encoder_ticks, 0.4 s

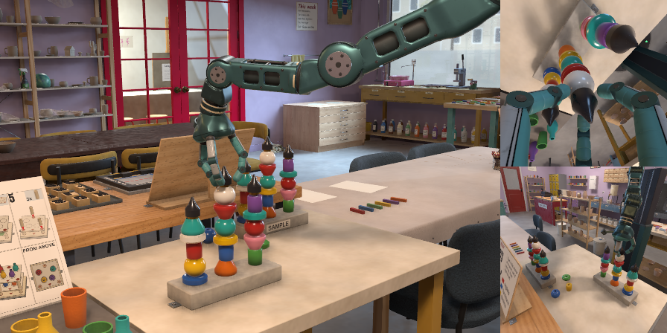R joints -44 58 37 -9 -71 -157, 500 397 269, -24 -10 -97, -90 -36 26, 41, tips 0 -29 152, 25 15 152, -25 14 152. Torso joints 824. Base. Camera -710 928 549, 88 -44 -19, -45 -90 -1
1552,2704,2466,1941,1237,261,41,0,-29,152,25,15,152,-25,14,152,824,0,0,2048

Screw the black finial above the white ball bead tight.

1550,2701,2471,1904,1217,356,16,0,-15,152,14,8,152,-15,9,152,824,0,0,2048
